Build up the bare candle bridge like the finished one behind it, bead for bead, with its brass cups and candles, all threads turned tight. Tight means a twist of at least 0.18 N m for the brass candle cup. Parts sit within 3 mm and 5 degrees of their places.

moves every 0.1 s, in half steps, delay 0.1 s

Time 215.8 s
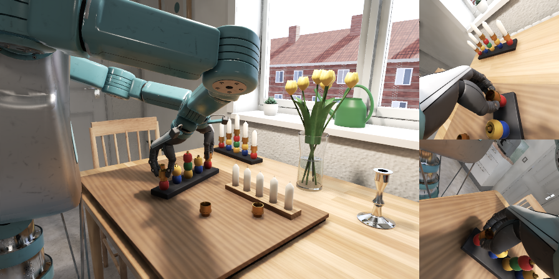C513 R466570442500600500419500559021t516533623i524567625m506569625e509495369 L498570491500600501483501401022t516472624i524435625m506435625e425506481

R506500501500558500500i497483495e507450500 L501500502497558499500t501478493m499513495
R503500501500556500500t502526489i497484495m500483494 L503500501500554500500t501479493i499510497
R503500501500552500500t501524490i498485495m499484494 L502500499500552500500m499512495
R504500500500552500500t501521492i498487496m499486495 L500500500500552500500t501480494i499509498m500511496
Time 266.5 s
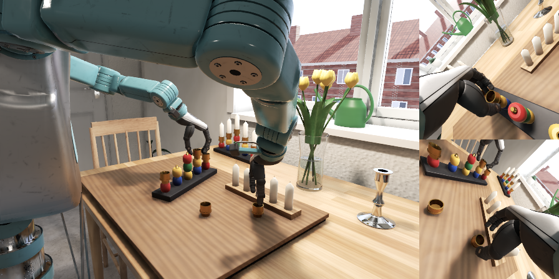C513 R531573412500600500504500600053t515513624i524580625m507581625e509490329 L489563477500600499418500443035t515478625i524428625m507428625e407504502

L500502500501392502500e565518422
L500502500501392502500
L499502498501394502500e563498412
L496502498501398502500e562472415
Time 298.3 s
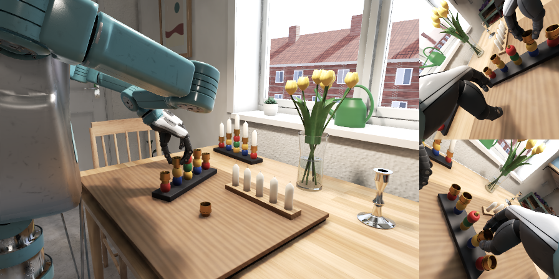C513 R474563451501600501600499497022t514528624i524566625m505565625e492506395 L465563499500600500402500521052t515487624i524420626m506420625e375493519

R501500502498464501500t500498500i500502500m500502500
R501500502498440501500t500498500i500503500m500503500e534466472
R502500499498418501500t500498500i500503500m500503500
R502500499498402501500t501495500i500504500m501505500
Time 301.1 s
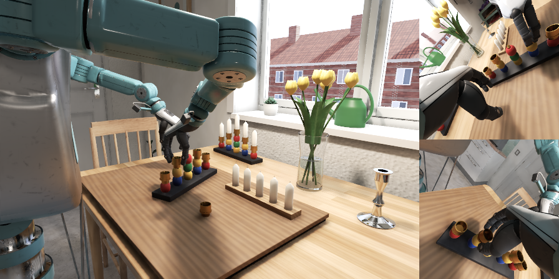C513 R475563452500600499422501562035t515522624i524571625m506572625e508492375 L466563499500600500402500521052t515487624i524420626m506420625e375493519

R500502500502396499500
R500500500502424499500e462500568
R500500500499466498500
R502500499499492498500
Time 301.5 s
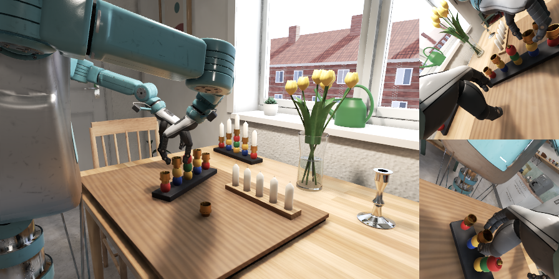C513 R474562452499600500400499496035t515522624i524571625m506572625e500496390 L465563499500600500402500521052t515487624i524420626m506420625e375493519

hold
hold
R500500500499502498500t500504500i500497500m500497500
R500500500499504498500t500505500i500495500m500496500
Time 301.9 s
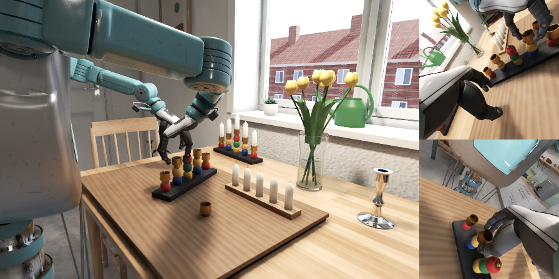C513 R474562452499600500401499488035t515522624i524571625m506572625e499495391 L465563499500600500402500521052t515487624i524420626m506420625e375493519

R502500499500506500500m500496500
R502502499500510500500t500504500i500495500m500496500
R500502500500518500500i500499500m500499500
R498500501500530500500t501514496i499494498m500494498
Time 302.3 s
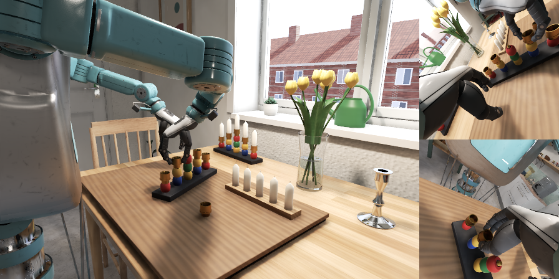C513 R475562452500600499400500492027t515526624i524567625m506568625e500495390 L465563499500600500402500521052t515487624i524420626m506420625e375493519

R500500500500560500500t503525491i498489496m500490496
R500500500502588499500t504527490i498487496m500489495e541486425
R500500500502598499500t503520493i499490497m500491497
R500500500500596500500t503523492i498488497m499489496e529452444
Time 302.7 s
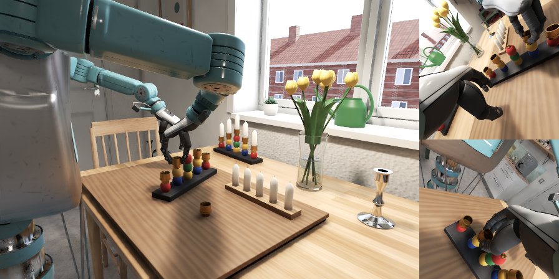C513 R475563452501600499406501533021t515529624i524565625m506566624e505494380 L465563499500600500402500521052t515487624i524420626m506420625e375493519

R498500501501580502500t503524492m499488496
R498500501501562502500m499489496e508446490
R501500502499550503500t503522493i499490497m500491497
R499500503498544501500t503518494i499492497m500493497e495440519
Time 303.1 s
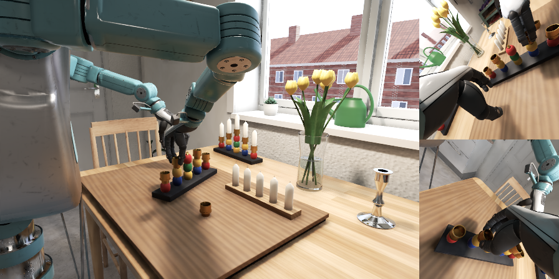C513 R475563451500600500440500580021t514529624i523564625m506565625e510484372 L465563499500600500402500521052t515487624i524420626m506420625e375493519

R498500501498544501500t503512497i499494499m500495499
R497500499498548501500t502508498i499497499m500498499
R497500499498556501500
R498500501500562500500t503509498m500497499
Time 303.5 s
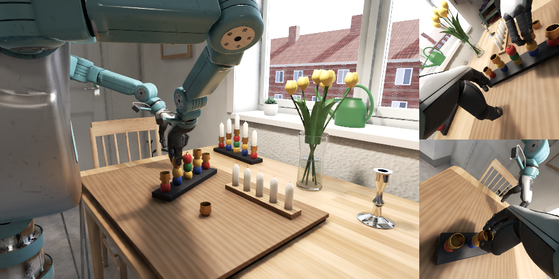C513 R474563451500600499468500595022t514528624i524565625m506565625e510477373 L465563499500600500402500521052t515487624i524420626m506420625e375493519

R498500501500572500500t504510498i499495499m500496499
R499500503500588500500t504516496i499492498m500493498e491564508
R501500502500602500500t504517495m500492497
R501500502500610500500t504518495i499491498m500492497e469556557
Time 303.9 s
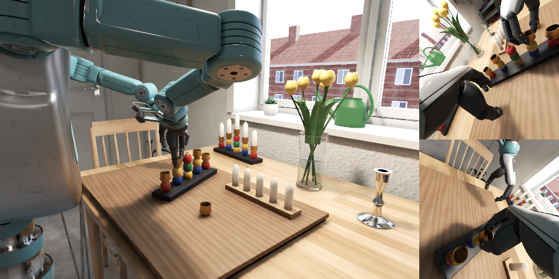C513 R474563451499600500519501598022t514528624i524565625m506566625e510490370 L465563499500600500402500521052t515487624i524420626m506420625e375493519

R501500502500612500500t504517496i499492498
R501500502499610498500t504516496m500493498e450548575
R501500502499610498500t504514496i499494498m500494498
R500500500499610498500t504512497i499495499m500496499e439540573
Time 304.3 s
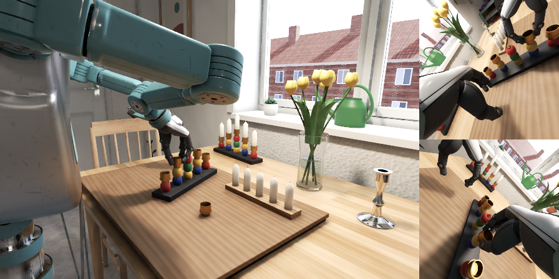C513 R475563452499600501583500556022t514528624i524564625m506565625e502501383 L465563499500600500402500521052t515487624i524420626m506420625e375493519

R500500500498594501500t504510498i499497499m500497499e452516563
R498500501498554501500t504509498
Rt504507498i499497499m500498499
R500500500
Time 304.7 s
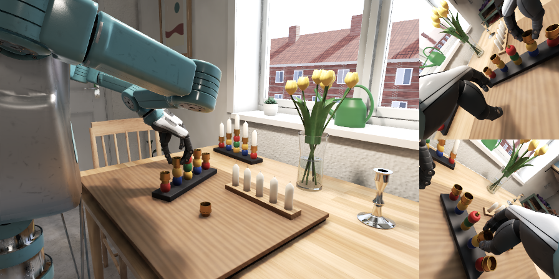C513 R474563452500600501600500498022t514528624i524564625m506565625e493506394 L465563499500600500402500521052t515487624i524420626m506420625e375493519

Rt504508498m500497499
hold
R500500500498498501500t501503500i500498500m500499500e501492502
R500500500498494501500t500499500i500501500m500501500e506484501
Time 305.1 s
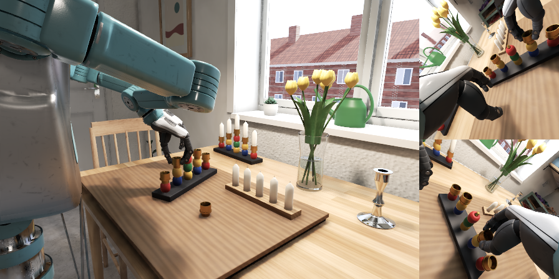C513 R474563452500600501600500497023t514528624i524565625m506565625e493506395 L465563499500600500402500521052t515487624i524420626m506420625e375493519

R500500500498476501500t500499500i500501500e516470495
R500500500498456501500t500498500i500502500m500502500
R502500499498430501500t500498500i500503500m500503500
R502500499498410501500t500496500i500505500m500505500
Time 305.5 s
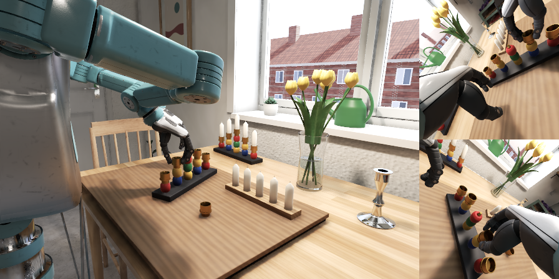C513 R474562452500600501599500515026t514526624i524566625m506567625e496501393 L465563499500600500402500521052t515487624i524420626m506420625e375493519

R501500497500398500500t501496500i500505500
R501500497500396500500
R501500497500396500500e540454431
R500500500500396500500
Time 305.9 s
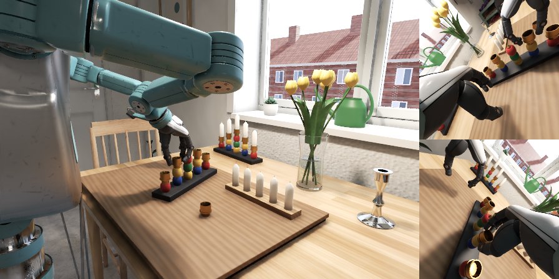C513 R474563452500600500573500568034t514522624i524571626m506572625e505494380 L465563499500600500402500521052t515487624i524420626m506420625e375493519

R500500500498394501500m501500500e521440461
R502502499499396503500
R503498501501424502500e498428513
R505496504501460502500
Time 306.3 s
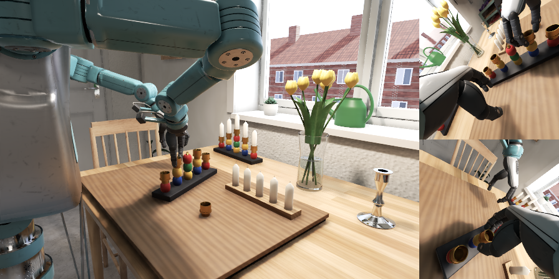C513 R474563451500600499496501600036t515522624i524572626m507572625e510482372 L465563499500600500402500521052t515487624i524420626m506420625e375493519

R502498503500480500500
R501500502500484500500
R499500498499484503500
R500500500500484500500e482458532
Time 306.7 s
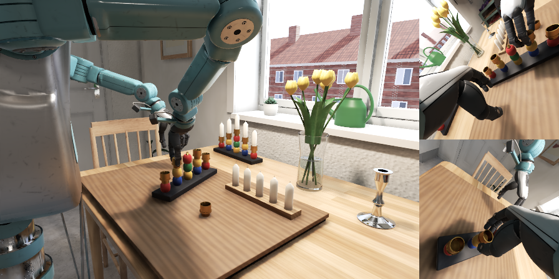C513 R474563452500600500473500596036t515522624i524572626m507572625e508473376 L465563499500600500402500521052t515487624i524420626m506420625e375493519

R497502499500484500500
R497500499498484501500
R501500509502486499500e483484522
R502500511502486496500e530564458
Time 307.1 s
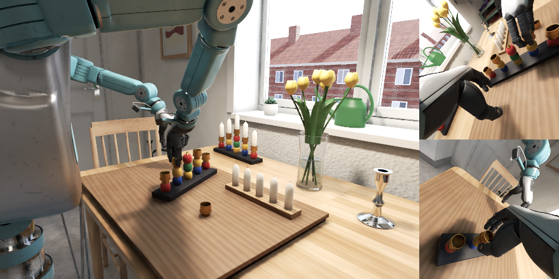C513 R474563451499600499462500592036t515522624i524572626m507572625e503463384 L465563499500600500402500521052t515487624i524420626m506420625e375493519

R504500495498482501500e547600427
R507500489498480501500
R501500497500472500500e511558472
R498500504500456500500t500501500e504580476
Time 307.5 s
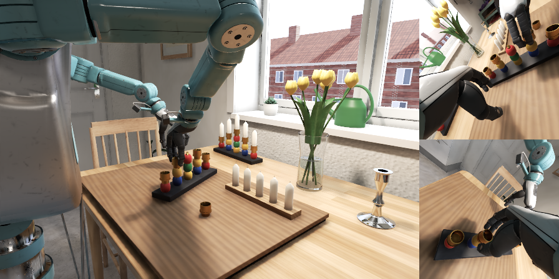C513 R475563451500600499451500587036t515521624i524572626m507572625e509476375 L466563499500600500402500521052t515487624i524420626m506420625e375493519

R502502499500442500500e496586490
R502500496500430500500
R500500500500414500500
R497500502500400500500
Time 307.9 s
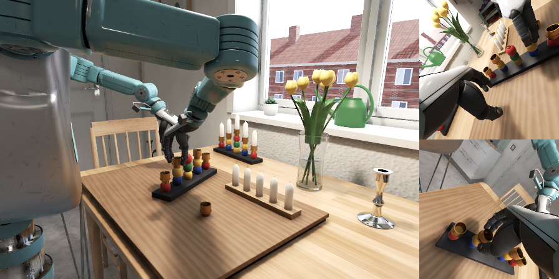C513 R475563451500600499422500562036t515522624i524572626m507572625e508491373 L466563499500600500402500521052t515487624i524420626m506420625e375493519

R498502501500394500500e455514587
R500500500502406499500
R500498500502446499500
R502500499499482498500
